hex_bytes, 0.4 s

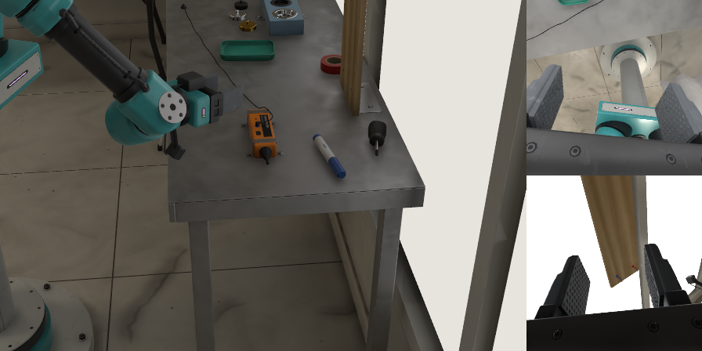R -73 668 1289, 72 9 69, -69 1 72, 57. L -129 474 1638, 0 100 0, -28 0 -96, 94. Camera 801, 0 55 84, 100 0 0

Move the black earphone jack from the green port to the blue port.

7F28027F3800800800658800801800800800800000
